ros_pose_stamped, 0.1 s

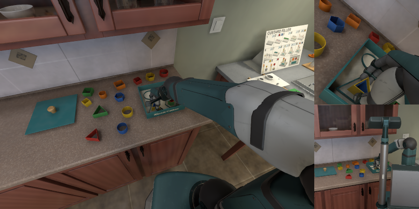R 417 234 945, -3 8 -100, 91 41 0, 27, tips 15 27 125, 24 69 125, 6 68 125. Base. Head 6 50. Camera 17 181 1426, 64 7 -76, 11 -99 0
pose: {position: {x: 0.4174, y: 0.2340, z: 0.9446}, orientation: {x: -0.542, y: -0.839, z: -0.023, w: 0.034}}
gripper: {position: 0.0270}
thumb: {thumb_x: 0.0151, thumb_y: 0.0266, thumb_z: 0.1246}
index: {index_x: 0.0236, index_y: 0.0693, index_z: 0.1254}
middle: {middle_x: 0.0064, middle_y: 0.0679, middle_z: 0.1251}
base: {forward: 0.0000, left: 0.0000, turn_left: 0.000}
head: {pan: 0.106, tilt: 0.867}

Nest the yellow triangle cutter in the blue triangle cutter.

pose: {position: {x: 0.4173, y: 0.2339, z: 0.9421}, orientation: {x: -0.543, y: -0.839, z: -0.024, w: 0.035}}
gripper: {position: 0.0278}
thumb: {thumb_x: 0.0151, thumb_y: 0.0256, thumb_z: 0.1245}
index: {index_x: 0.0236, index_y: 0.0703, index_z: 0.1254}
middle: {middle_x: 0.0064, middle_y: 0.0689, middle_z: 0.1251}
base: {forward: 0.0001, left: 0.0000, turn_left: 0.000}
